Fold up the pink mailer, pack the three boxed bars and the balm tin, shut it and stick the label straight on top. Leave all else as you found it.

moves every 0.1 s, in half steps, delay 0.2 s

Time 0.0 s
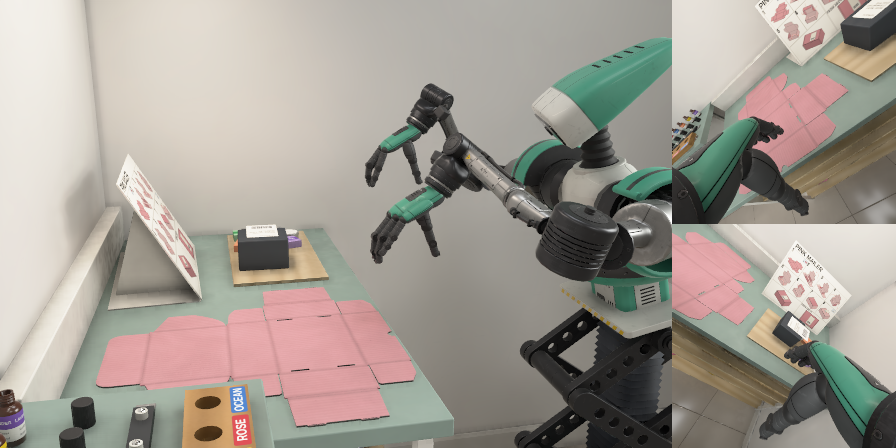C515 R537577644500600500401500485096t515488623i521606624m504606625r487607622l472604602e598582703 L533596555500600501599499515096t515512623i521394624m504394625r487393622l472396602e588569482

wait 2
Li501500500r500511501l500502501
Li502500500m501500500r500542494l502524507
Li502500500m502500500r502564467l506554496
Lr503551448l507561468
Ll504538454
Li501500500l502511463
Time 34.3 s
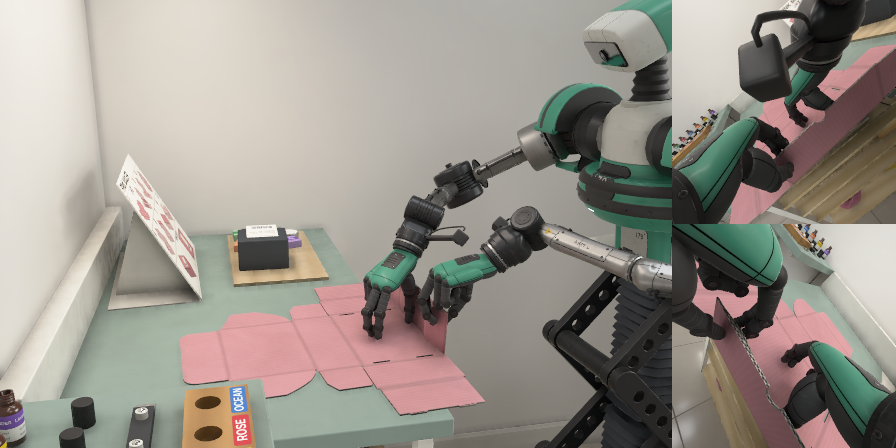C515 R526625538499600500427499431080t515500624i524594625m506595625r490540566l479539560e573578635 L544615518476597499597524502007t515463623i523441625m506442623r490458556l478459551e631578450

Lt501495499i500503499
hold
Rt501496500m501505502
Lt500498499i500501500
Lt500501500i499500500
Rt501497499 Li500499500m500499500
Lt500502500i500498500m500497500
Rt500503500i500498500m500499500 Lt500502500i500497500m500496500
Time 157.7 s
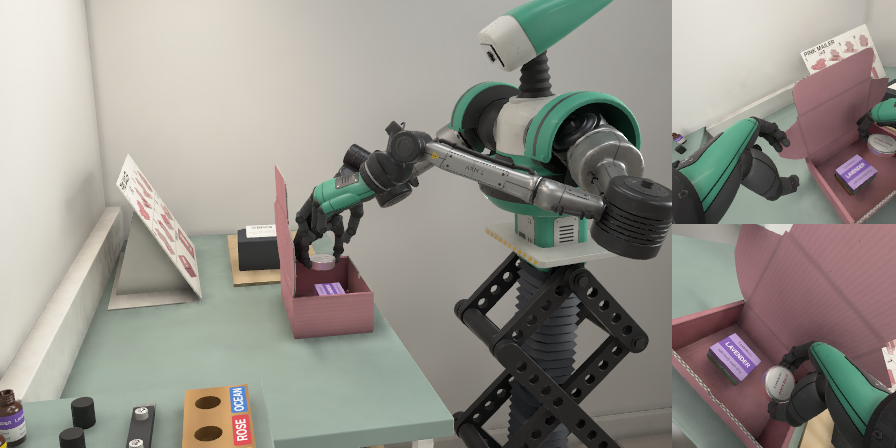C515 R493607576500600501410500457049t515515624i524579625m506578625r490542556l478542551e535584666 L496576521485592535599516502043t514482624i524424625m506424625r490460567l479461560e602556468

R499572503
R499538503t500509499i500495499m500496499r500501500
R501514502t500503500i500498500m500499500r500501500
Rt500499500i500501500m500501500r500499500
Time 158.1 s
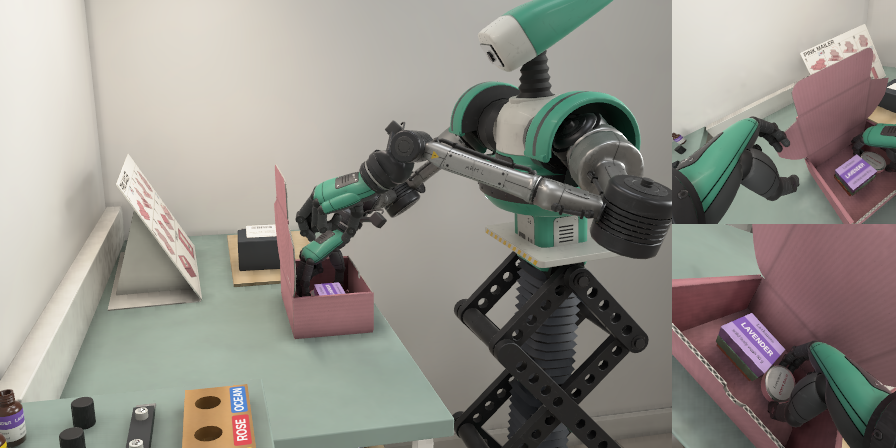C515 R493624574500600500410500457049t515515624i524579625m506578625r490542556l478542551e540590666 L496576521485592535599516502043t514482624i524424625m506424625r490460567l479461560e602556468

Rt500499500i500501500m500501500r500499500
Rt500498500i500502500m500502500
Rt500497500i500502500m500502500
Rt500494500i500506500m500506500r500500501l500499501
Rt500490500i500507500m500509500r500498503
Rt500489500m500508500r500499506l501498505
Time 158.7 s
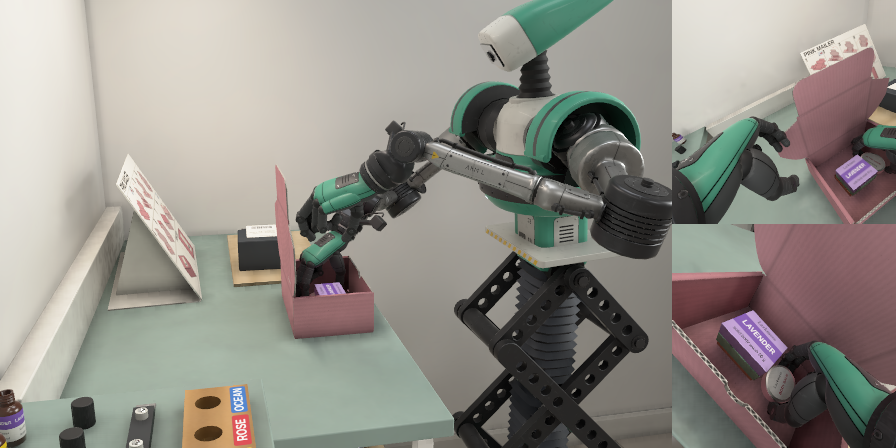C515 R493625574500600500410500457054t515512624i524582625m506580625r490542556l478542551e541591666 L496576521485592535599516502043t514482624i524424625m506424625r490460567l479461560e602556468

Rm500506500r500499504l501499504
Rt500498500m500505500r500500503
Rt500502500r500500502l501498503
Rt500503500r500500502
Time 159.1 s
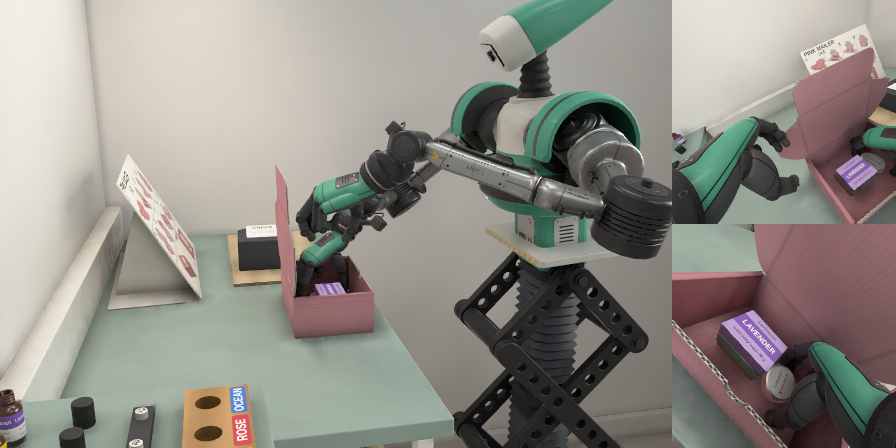C515 R493625575500600500410500457071t515502624i524588625m506588625r490540561l479540555e541591667 L496576521485592535599516502043t514482624i524424625m506424625r490460567l479461560e602556468

Rr500500502l500499502
Rt500503501m501500501r500500502l500500501
Rr500500502
Rm500499501r500500502l500501501
R500494500i499499500l500501501e494492500 L499494503
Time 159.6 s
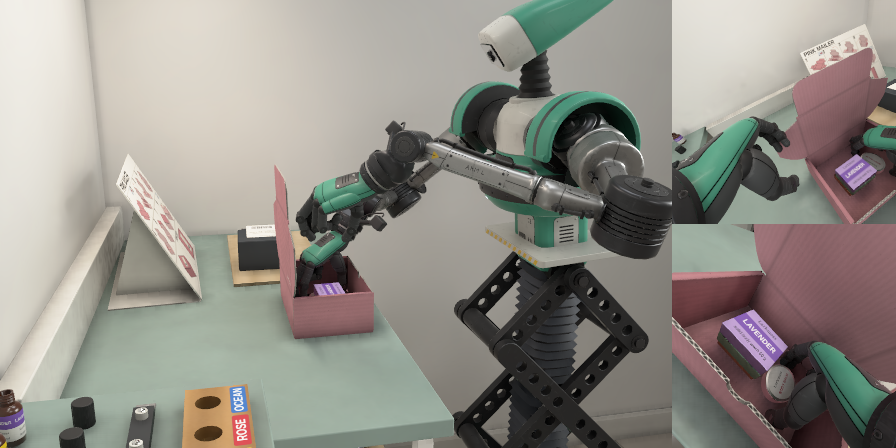C515 R493625575500600500410499457071t515504624i524589625m506591625r490540564l479538558e541591667 L496576521485592535599516502043t514482624i524424625m506424625r490460567l479461560e602556468

R500460500t500508500i499496500m500496500r500500499l500501500 L496460518497496499500
R500418500t501516499i499491500m500492499r500500497l500501498 L491426538495492498500
R500396500t501523498i499489500m500489498l501500497 L486410552493490498500
R498398507497500499500t500497500i501500500m500499500r500500502l500500502 L479414559491490499500
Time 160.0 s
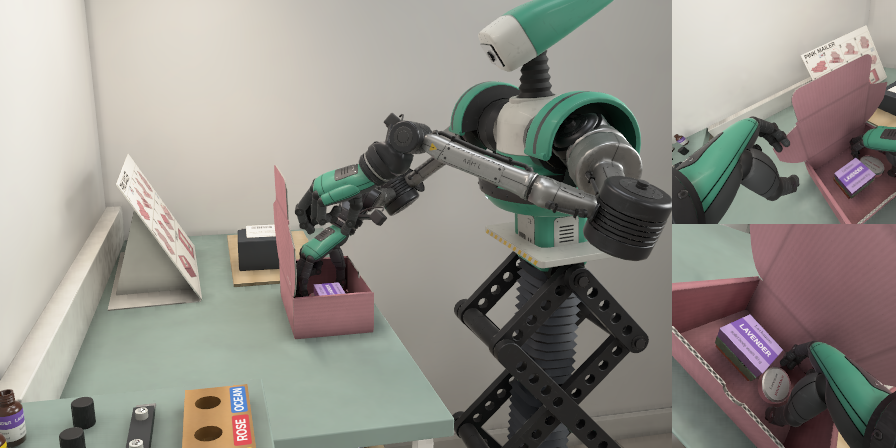C515 R493620575499600500410499457064t515509625i523586625m506589626r490540565l479539559e540589667 L496570523485593534599515503043t514482624i524424625m506424625r490460566l479461560e600557469

R496416534489500493500t499490500i501503500m500500501r500500502l500500502 L472426568490490497500
R492436565479500489500t499491500i501501500m500498501l500500502 L466440579490488497500t501499500
R489452590474500486500m500496500r500500501l500500501e531488593 L458458588493490498500i500501500m500501500
R488458599474502486500t500503500m500498500 L451474591494492500500t500498500i500502500m500502500
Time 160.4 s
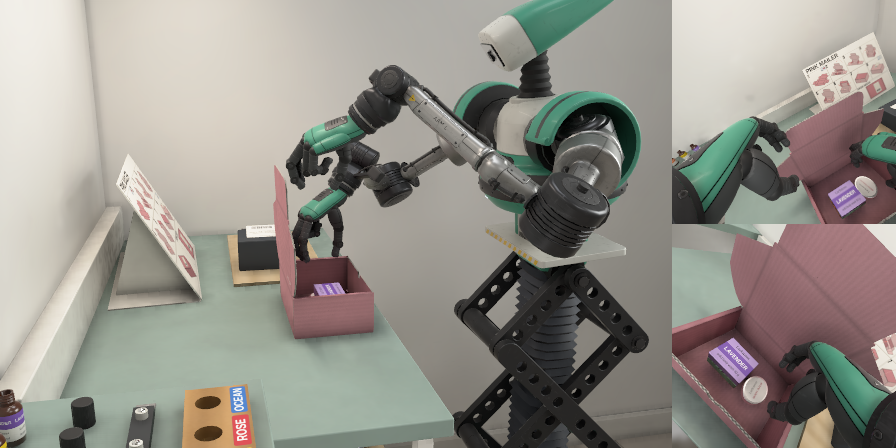C515 R492601579502600494410500457056t515512625i524583625m506584626r490540565l479539559e536584667 L491554536484595528599513510043t514482624i524424625m506424625r490460566l479461560e580557476

R485456596472502487500m500499500 L446486589494492500500t500494499m500503499r500500499l500500499
R478452589470502488500t501510499i499496500m500495499r500500499l500500499 L444494583494492500500t500498500m500502500l500499500
R466448581469504486500t500502500i500498500m500497500r499500500l501500500 L450508570494494500500t500496500i500505500m500505500l500499500
R455450573469504486500t500504500i500495500m500495500 L459528556494494500500t500497500l500500501e464492548
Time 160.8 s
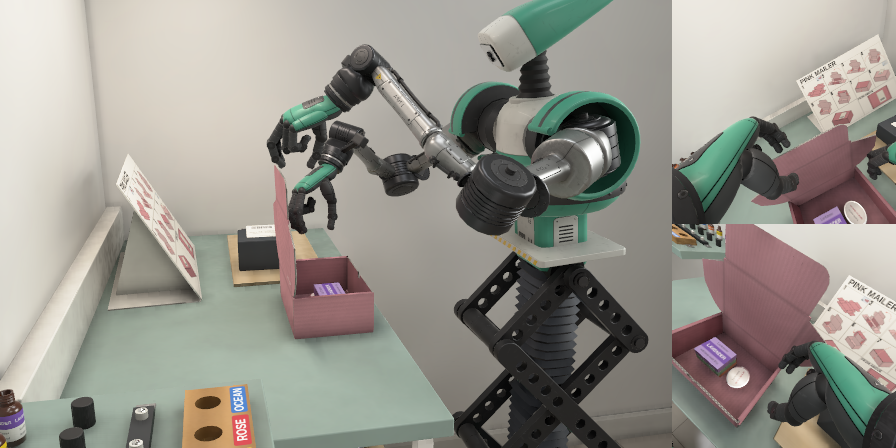C515 R489590600512595471409499458049t515516624i524580625m506579625r490540566l479539560e546580690 L478549556484596521598513516037t515478624i524426625m506426625r490460566l479461559e555552494

R439458549469502486500t500503500i500495500m500495500 L475562531t500496500i500505500m500505500e490516519
R426468526469502486500i500495500m500495500 L491582510t500496500i500505500m500505500e511536494
R413478503474502488500t500503500i500495500m500495500 L501562497t500497500i500505500m500505500
R405488491479502491500t500503500i500496500m500496500 Lt500496500i500505500m500505500
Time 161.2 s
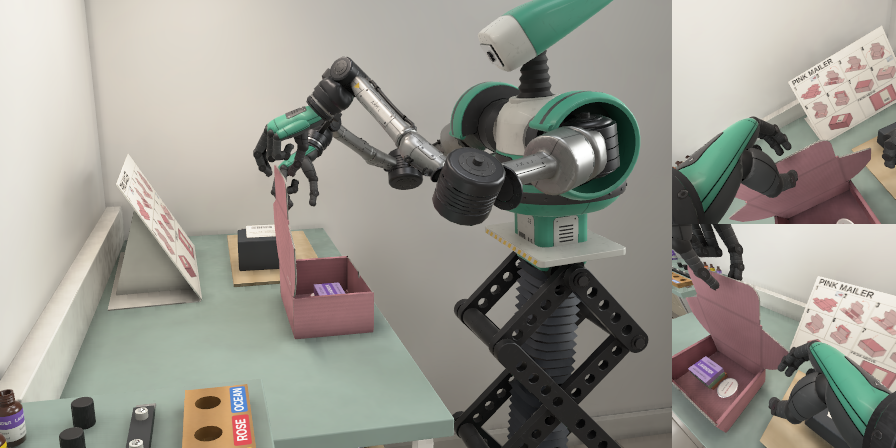C515 R479581610520586453408499460039t515520624i524574625m506574625r490540566l479539560e549578694 L473558564484597518597513518029t515475624i524431625m506431625r490460566l479461560e551552500

R402504479480500493500t500507499i500496499m500496499r500500499l500500499 L500516496t500496500i500505500m500505500r500500502
R412522465480498493500t501519496i499490498m500491497r500500497l500500498 Lt500496500i500505500m500505500
R448540447486500492500t499500500i500499500m500499500r501500500l500499500 Lt500496500i500505500m500505500
R488546440493504494500i500502501m500502501r500500501l500500501 Lt500496500i500505500m500505500
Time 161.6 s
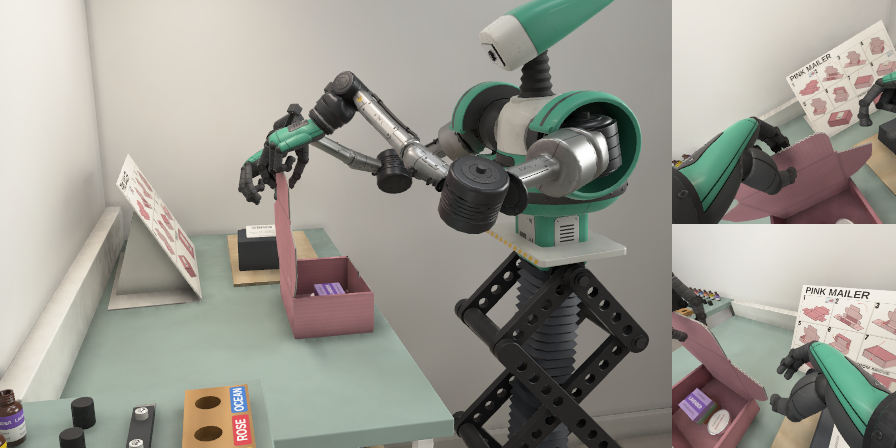C515 R458580606527574438408499460023t516529623i523567625m506567624r490540565l479539559e537578680 L473561564482597517597514518017t515470624i524438625m506439625r490460563l478461560e552555499

R506536455 Lt500496500i500505500m500505500
R506518476t500496501 Lt500496500i500505500m500505500
R501508491500502500500 Lt500496500i500505500m500505500
Lt499496500i500506500m500505500
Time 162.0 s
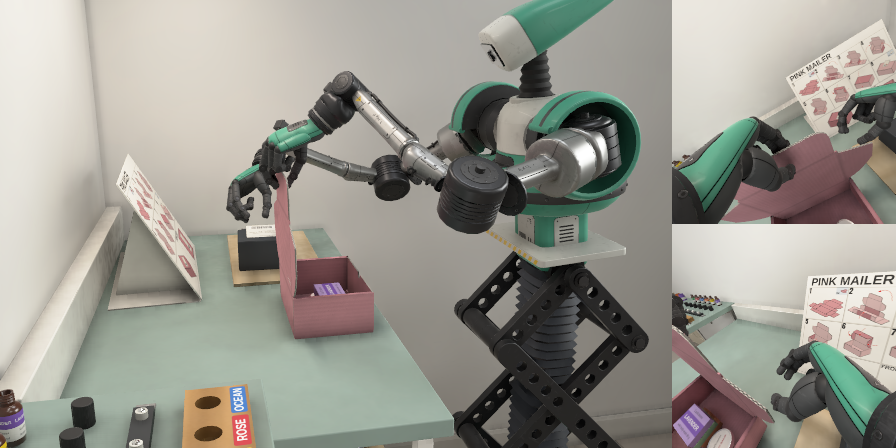C515 R457587598528571435408501461029t515525624i523569626m506569625r490540566l478539560e537581675 L473562564483597517597514518006t516465624i524444626m506445625r490460564l478461560e552555499

Lt499496500i500501500m500500499
Lt500496500i499500499m500499499
Lt501492497i498507497m500506497l500500499
Lt503477490i496515494m499514494r500499500l501500497
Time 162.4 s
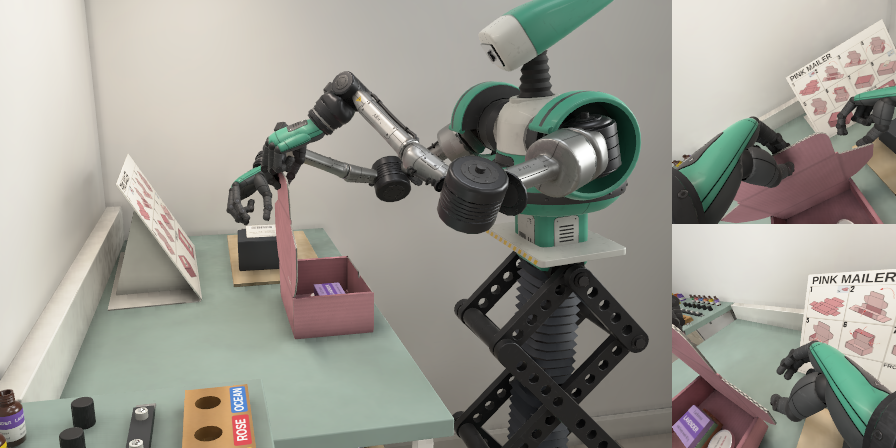C515 R457587597528571435408501462030t515524624i523569626m506569625r490540566l478539560e537582675 L473562564482597517597514518001t515462625i524446626m506446625r490460563l478461560e552555499

R497500497 Lt505464479i494522490m498520489r500499498
Lt506461477i494522489m498520488r500499497
Ll501500497
Lr500499497
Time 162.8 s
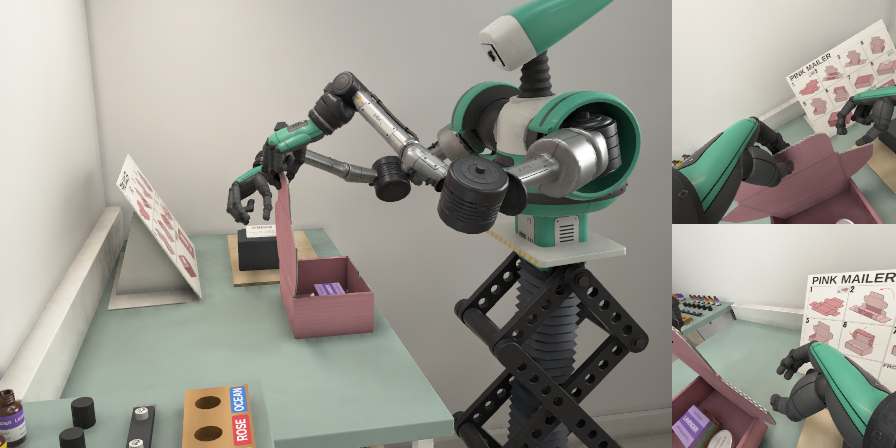C515 R457587597527571435408501462030t515524624i523569626m506569625r490540566l478539560e537582675 L473562564483597517597514518000t515460624i524449625m506449625r490458561l479461557e552555499

Lt505462477
Lr500499497l500500498
L499514496
L499516496r500499498l500499498
hold
R497502497 L499518496
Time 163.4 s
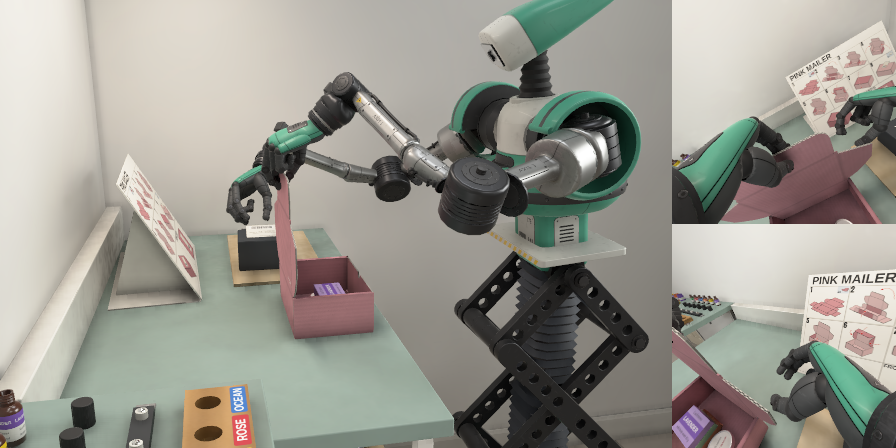C515 R457587597527571435408501462030t515524624i523569626m506569625r490540566l478539560e537582674 L473562564482597518597514518000t516460623i524449625m506449625r490457557l479460553e553555499

Ll500499499
L499520496
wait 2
R522502502494502502500
R546506504490504502500
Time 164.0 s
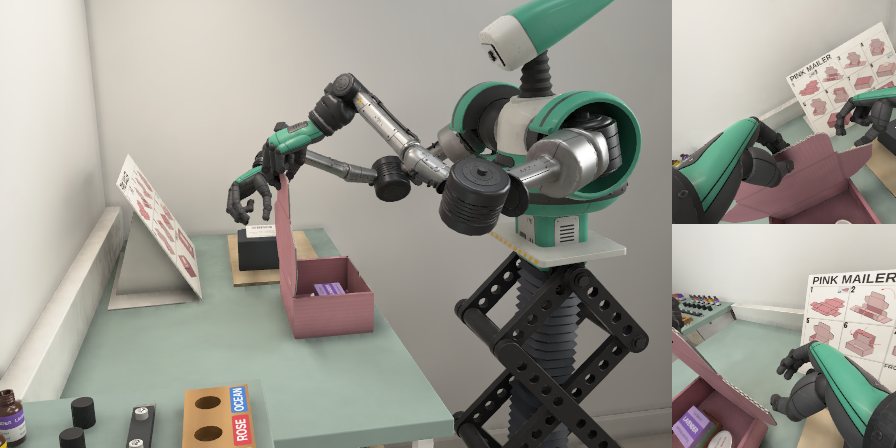C515 R457587597527571435408501462030t515524624i523569626m506569625r490540566l478539560e537582674 L473562564482597518597515518000t516460623i524449625m506449625r490456556l478459552e553556499

R556508500484508497500
R550510492480510493500t500498500i500502500m500502500
R542512480478510491500t500497500
R533512473478510493500t501495501m500502500
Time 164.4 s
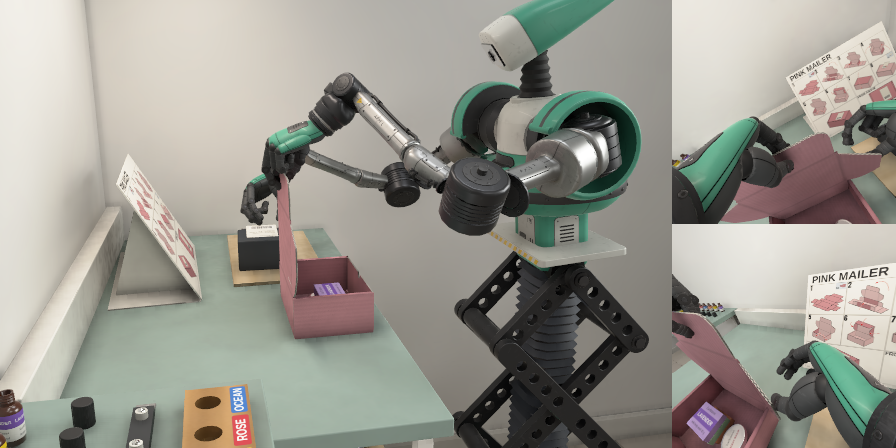C515 R466588597524565428406498466028t515526624i523569626m506569625r490540566l478539560e544587680 L473562564482597518597514518000t516460623i524449625m506449625r490456556l478459552e553556499

R526512467478508493500t501490501i500504500m500505500
R518512463478506493500t501492501i500502500m500502500
R513512461481506494500t501491500i500503500m500503500
R510512460483506496500t501501500i500496500m500497500
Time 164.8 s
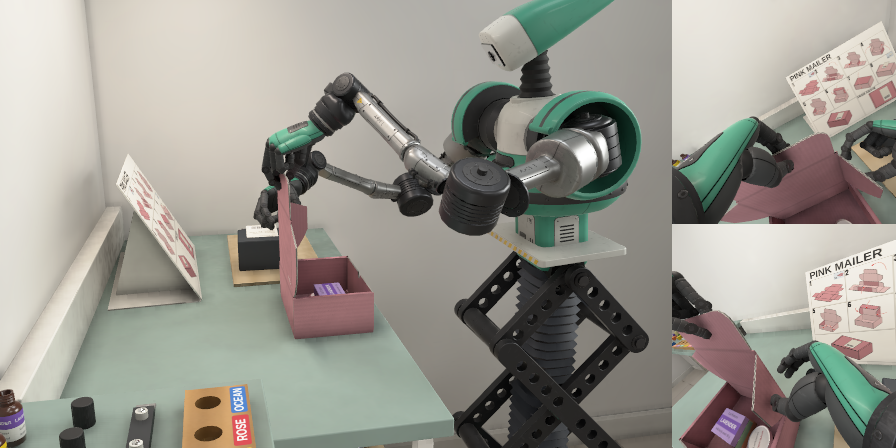C515 R473589592522551417404498473035t514523624i523573626m506573625r490540566l478539560e552594682 L473562564482597518597514518000t516460623i524449625m506449625r490456556l478459552e553556499

R507510461490506497500t501505500i500494500m500495500
R503506463497506499500
R499504468500506500500t500505500i500500499m500495500
R496502472t500502500m500501500
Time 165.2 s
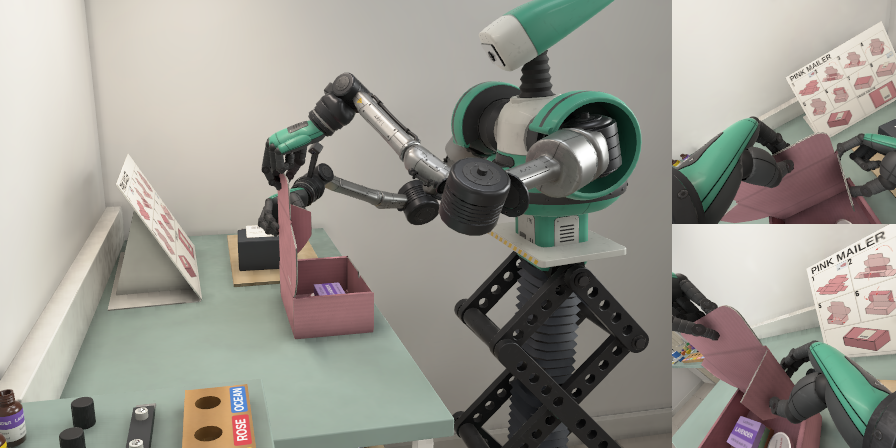C515 R475590584520542412403498477035t515521624i524571626m506571625r490540566l478539560e556598678 L473562564482597518597514518000t516460623i524449625m506449625r490456556l478459552e553556499

R493502475500502500500t501507499i500494499m500497499r500500499l500500499
R492502479i500494500r500500498l501500498
R492502484500502500500t501505499
R491502488502504499500t501504499i500497500m500497500r500501498
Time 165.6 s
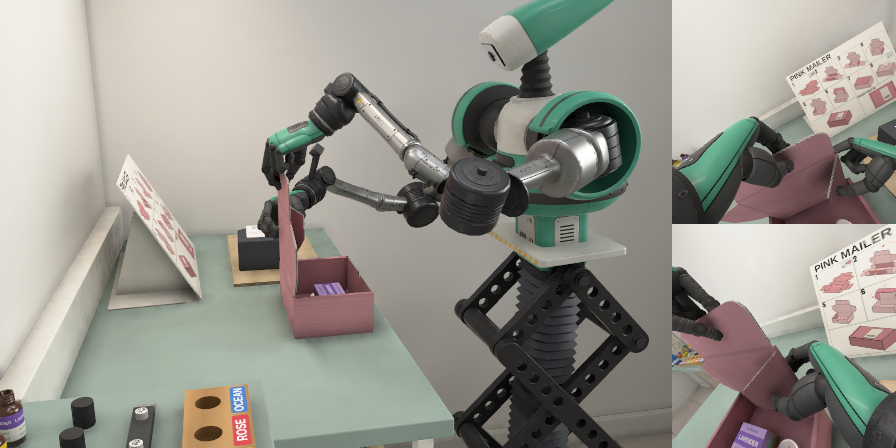C515 R474591579518542411402498479027t514526624i524568625m506568625r490540566l478539559e555599675 L473562564482597518597514518000t516460623i524449625m506449625r490456556l478459552e553556499

R493502492t501504500i500497500l500500499
R496500495t501504500m500498500
Ri500498500m500498500
Rt501505499i500497499m500497499
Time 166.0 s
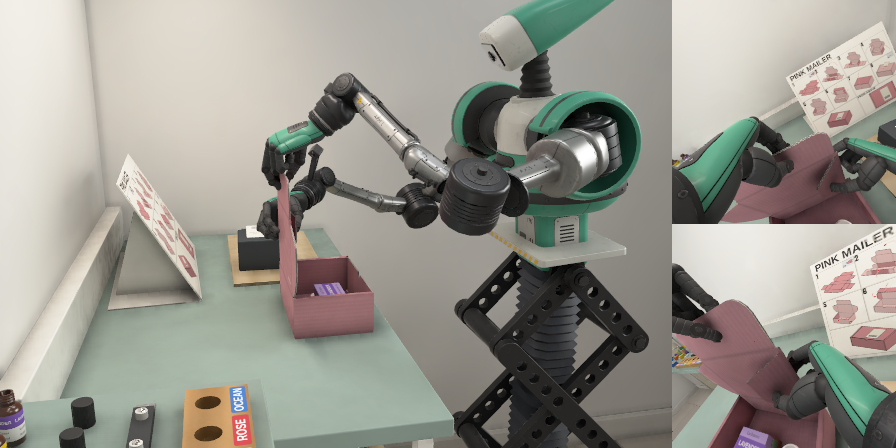C515 R473591578516543411402498481019t515530624i524563625m506565625r490541563l479539557e554599673 L473562564482597518597514518000t516460623i524449625m506449625r490456556l478459552e553556499

R497502499t501507498i499496499m500496499r500500499
Rt501508498i499496499m500496499l500501499
Rt501508498i499495499
Rt501508498i499494499m500497499r500500499
